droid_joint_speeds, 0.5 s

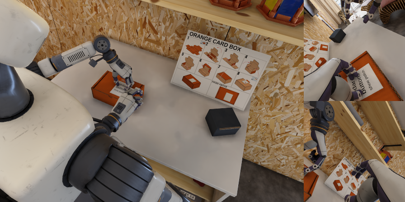R joints 18 22 -77 129 113 89 -118, 422 -36 178, 80 -15 -59, 60 8 80, 51, tips 15 14 125, 23 80 125, 6 79 125, -10 40 66, -21 39 59. L joints 39 30 -38 93 73 -81 -46, 529 112 91, 0 1 -100, -12 99 1, 33, tips 15 -23 124, 23 -71 125, 6 -70 125, -10 -41 65, -21 -39 59. Torso joints 691. Base. Camera -32 -313 823, 58 27 -77, 50 -86 8

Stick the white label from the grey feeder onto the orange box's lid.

[0.00, 0.00, 0.00, 0.00, 0.00, 0.00, 0.00, 0.47, 0.000, 0.000, 0.000, 0.000, 0.000, 0.000, 0.000, 0.000, 0.000, 0.000, 0.000, 0.000, 0.000, 0.000, 0.000, -0.12, 0.10, 0.02, 0.32, -0.02, -0.01, 0.19, 0.63, 0.000, 0.000, 0.000, 0.000, -0.002, -0.001, 0.000, -0.002, 0.000, 0.000, 0.000, 0.002, -0.001, 0.000, 0.002, 0.001, 0.000, 0.000, 0.000]
